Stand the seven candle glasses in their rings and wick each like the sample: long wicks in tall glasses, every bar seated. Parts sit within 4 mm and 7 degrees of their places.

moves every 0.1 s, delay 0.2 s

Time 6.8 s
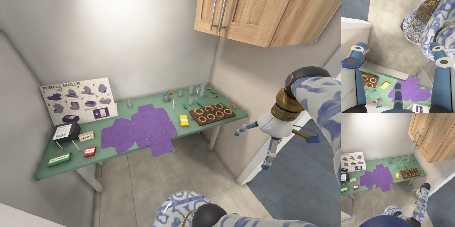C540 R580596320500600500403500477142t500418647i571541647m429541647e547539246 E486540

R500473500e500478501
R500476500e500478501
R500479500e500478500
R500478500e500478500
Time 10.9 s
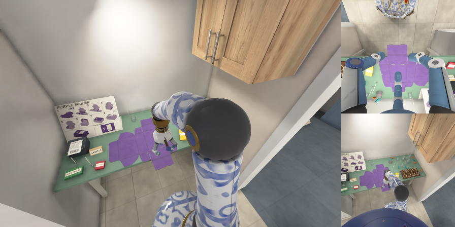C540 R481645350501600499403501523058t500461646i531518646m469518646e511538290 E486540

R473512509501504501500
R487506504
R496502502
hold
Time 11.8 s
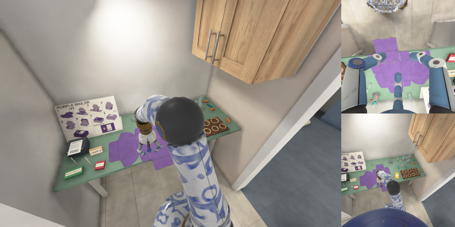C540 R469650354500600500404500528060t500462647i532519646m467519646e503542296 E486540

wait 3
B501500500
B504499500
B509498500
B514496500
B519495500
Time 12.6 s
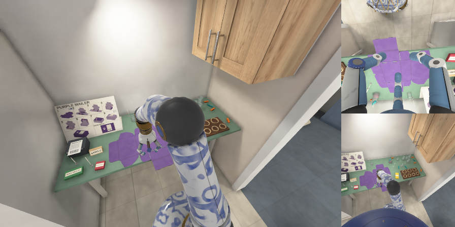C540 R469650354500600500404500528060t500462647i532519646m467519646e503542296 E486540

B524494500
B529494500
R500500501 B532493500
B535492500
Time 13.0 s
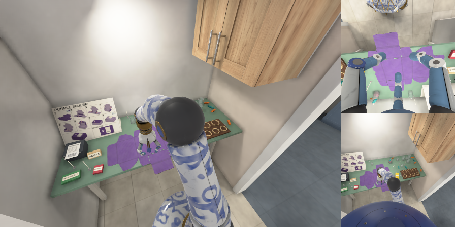C540 R469650354500600500404500528060t500462647i532519646m467519646e503542296 E486540

B539491500
B542490500
B545489500
B546489501
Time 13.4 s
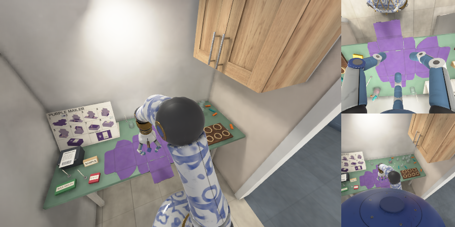C540 R469650354500600500404500528060t500462647i532519646m467519646e503542299 E486540

B547489501
B548489500
B549488500
B549488500
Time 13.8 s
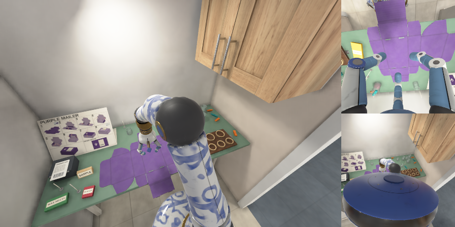C540 R470650354500600500404500528060t500462647i532519646m467519646e503542299 E486540

B549489500
B547489500
B546489500
B544490500
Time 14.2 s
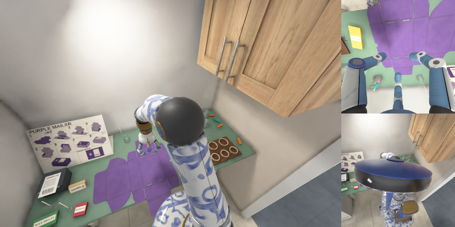C540 R469650354500600500404500528060t500462647i532519646m467519646e503542298 E486540

B541491500
B537491500
B534492500
B530493500
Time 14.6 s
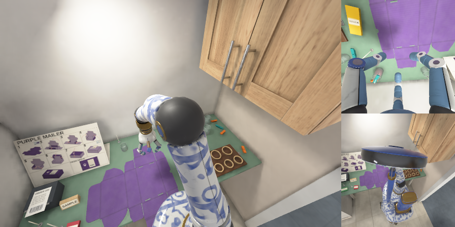C540 R470650354500600500404500528060t500462647i532519646m467519646e504542298 E486540

B526494500
B522495500
B518496500
B513497500
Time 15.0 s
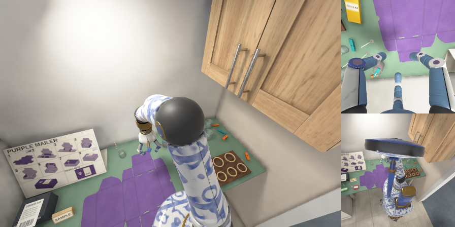C540 R469650354500600500404500528060t500462647i532519646m467519646e503542297 E486540

B507498500
hold
hold
hold
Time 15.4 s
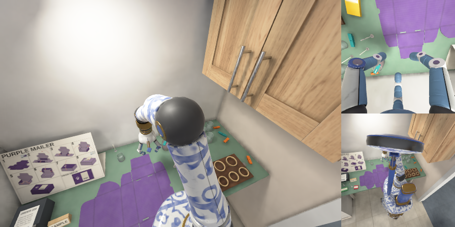C540 R469650354500600500404500528060t500462647i532519646m467519646e503542296 E486540

hold
hold
R491505503500501500500
R479512506500503500500
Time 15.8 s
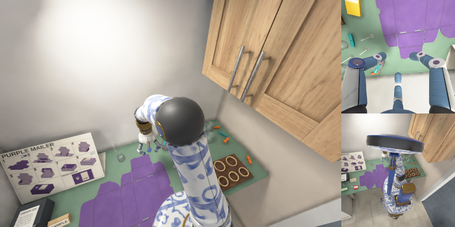C540 R469650354500600500404500528060t500462647i532519646m467519646e503542296 E486540

R464520511500505500500
R453527515500506500500
R445532517500507500500
R441534519501508501500
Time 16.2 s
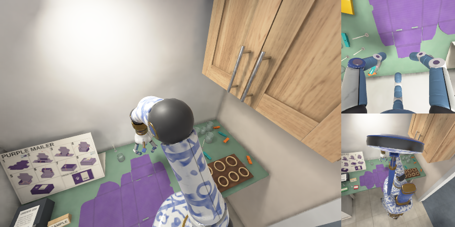C540 R459656358501600500406501533060t500462647i532518646m467519646e493549303 E486540

R439534519501508501500
R440534518501508501500
R442533518501508501500
R446531517501507502500
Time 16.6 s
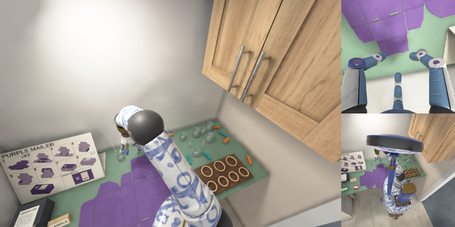C540 R435670365501600499410502543060t500462647i532518646m467519646e476569313 E486540

R459524514501506502500
R472516509501504501500
R485508505501502501500
hold
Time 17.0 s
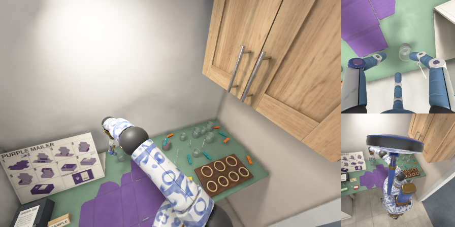C540 R415682372501600499414501551060t500462647i532519646m467519646e467590318 E486540

hold
hold
hold
Re493501491
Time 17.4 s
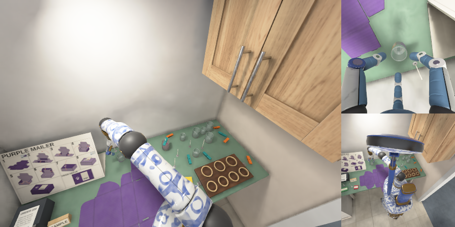C540 R413683372500600500415500552060t500462647i532518646m467519646e466592318 E486540

R500500499e487504485
Re485507483
Re486509484
Re486511485
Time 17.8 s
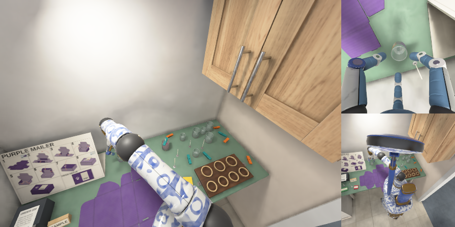C540 R413683372500600500415500552060t500462647i532519646m467519646e462593314 E486540

Re486513485
R500500499e486515486
Re487517486
Re489518488
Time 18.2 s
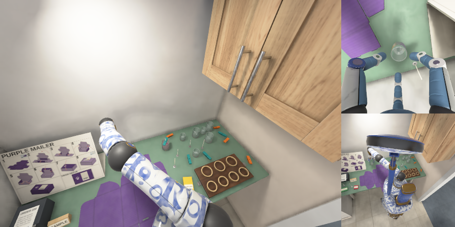C540 R413683373500600500415500552060t500462647i533519646m467519646e456598307 E486540

Re490521489
R500501500e491524491
Re493522493
R500500500
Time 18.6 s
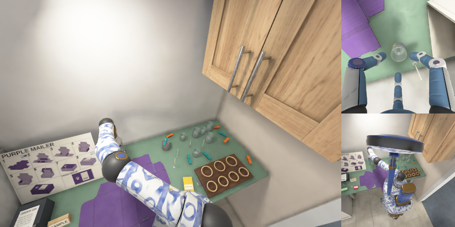C540 R413683373500600500415500553060t500462647i533519646m467519646e452607302 E486540

hold
hold
R500500500499500500500
hold
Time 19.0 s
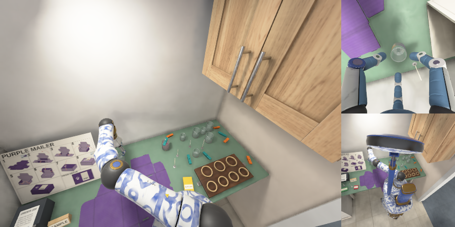C540 R413683373500600501415500553060t500462647i533519646m467519646e451610301 E486540

R500502499
R500508497
R499515496
R499521497e498514499
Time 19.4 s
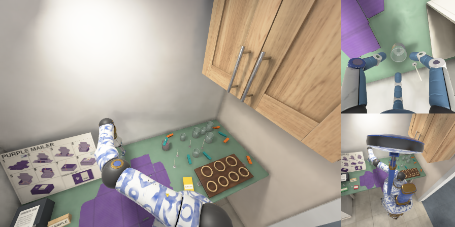C540 R413684372500600500415500552060t500462647i533519646m467519646e451611301 E486540

R500522498
R500518499
R500511499
R500505500
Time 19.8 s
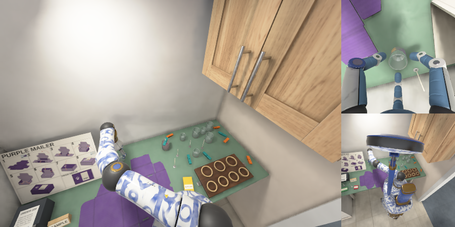C540 R412693371500600500415500552060t500462647i533519646m467519646e451615301 E486540

hold
hold
Rt500502500i498499500m502499500
Rt500505500i496498500m504498500
Rt500505500i496498500
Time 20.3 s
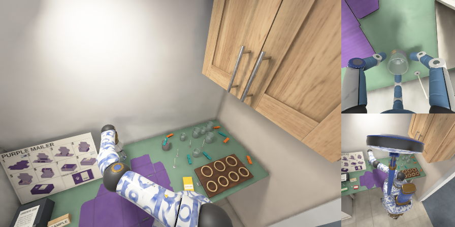C540 R412694371500600500415500553059t500462647i532518646m467519646e451616301 E486540

Rt500505500i496498500m504498500
Rt500505500i496498500m504498500
Rt500505500i496498500m504498500
Rt500505500i496498500m504498500
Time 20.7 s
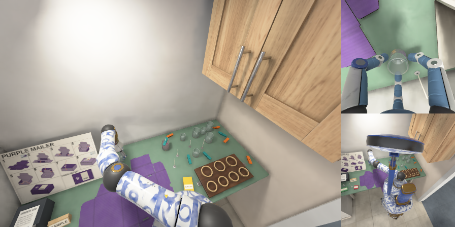C540 R412694371500600500415500553046t500470647i527515646m473516646e451616301 E486540

Rt500502500i496498500m504498500
Rt500502499i497498499m502498499
Rt500506498i492495497m508495497
Rt500511496i487493495m513492495
Rt500511496i487492494m514492494
hold
R501498500
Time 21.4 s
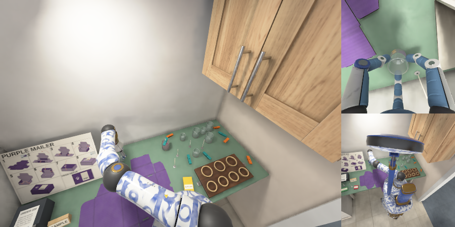C540 R412694371500600500415500553040t500473646i524514646m475514646e451616301 E486540

R501495500i487493495m513493495
R502489499
R504483498
R515474494500502500500
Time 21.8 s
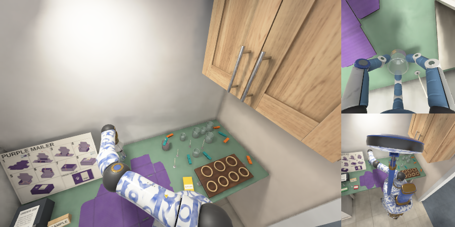C540 R413692371500600500415500553040t500472646i524514646m475514646e451615301 E486540

R527467489500504500500e492474473
R542468484500506500500e492472466
R553474481500508499500e495471464
R561481479499509499500e498473468
